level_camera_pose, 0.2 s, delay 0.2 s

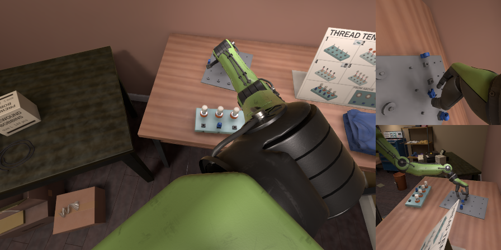R 212 643 694, 50 87 7, -14 0 99, 16, tips 15 25 124, 15 69 126, 7 43 74, -10 40 66. Base. Head -40 62. Camera 680, 0 88 47, 100 0 0
R553661423550587507486500599016t500500500i500500500m500500500r500500500 B500500500 E500500

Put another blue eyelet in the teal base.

R555665424550587508485500599015
